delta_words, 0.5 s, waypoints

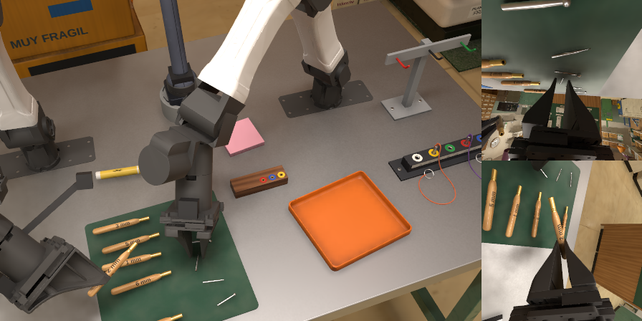R -212 674 354, 61 75 -24, 57 -63 -52, 10. L -82 753 440, -4 78 -62, 100 -2 -9, 19. Camera 767, -1 76 65, 100 1 0

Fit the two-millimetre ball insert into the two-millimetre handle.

R right 0 tipaway 0 close 10 L up 2 near 5 tipnear 2 ccw 1
